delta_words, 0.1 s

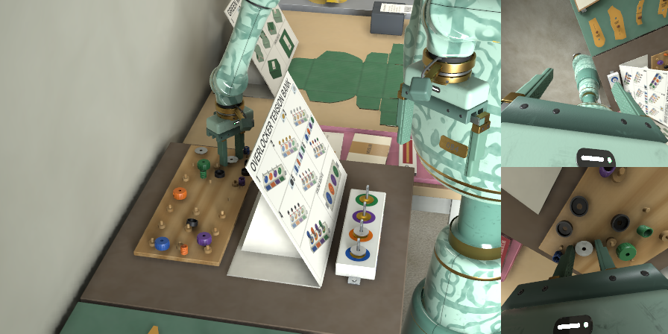R -52 1057 1740, 1 100 1, -76 1 -65, 38. L 263 613 1025, 0 100 0, -66 0 75, 110. Base. Camera 1080, 0 53 85, 100 1 0

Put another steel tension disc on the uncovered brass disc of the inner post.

R up 1 away 1 close 16 L right 0 B500500500
